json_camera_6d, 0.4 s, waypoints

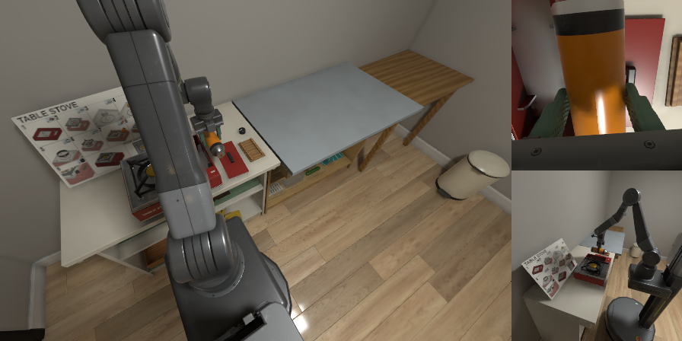R -182 -128 840, 0 59 81, 87 -41 29, 56. Base. Camera 732, 0 -59 -81
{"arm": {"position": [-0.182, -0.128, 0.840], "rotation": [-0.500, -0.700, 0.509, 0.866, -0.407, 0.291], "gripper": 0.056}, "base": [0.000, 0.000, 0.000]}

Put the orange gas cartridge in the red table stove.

{"arm": {"position": [-0.258, -0.110, 0.822], "rotation": [-0.501, -0.701, 0.508, 0.866, -0.405, 0.295], "gripper": 0.046}, "base": [0.000, 0.000, 0.000]}
